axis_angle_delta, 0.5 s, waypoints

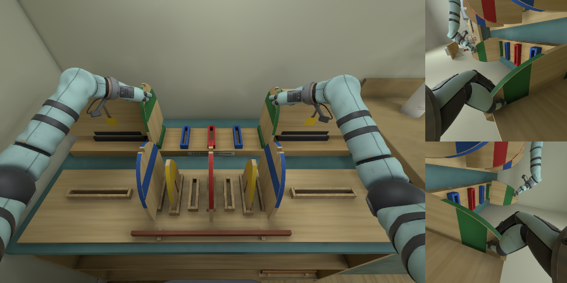R 680 -221 258, 77 10 -63, -9 99 4, 6, tips 13 27 104, 17 45 105, 3 45 105. L 688 241 266, 77 -5 -63, 8 100 2, 6, tips 14 -28 104, 16 -47 105, 5 -46 105. Base. Head 0 42. Camera 123 0 650, 68 0 -73, 0 -100 0

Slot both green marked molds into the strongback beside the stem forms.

right position: 0.0 0.0 0.0; rotation: 0.92 -0.38 -0.14 0.1; gripper: 0.0; thumb: 0.3 2.7 -1.3; index: 0.0 -1.9 -0.9; middle: 0.1 -0.9 -0.5
left position: -0.7 -0.6 -0.7; rotation: -0.81 -0.48 -0.35 0.1; gripper: 0.0; thumb: 0.2 -2.7 -1.2; index: 0.1 1.8 -0.9; middle: 0.0 1.0 -0.5
base: 0.0 0.0 0.0
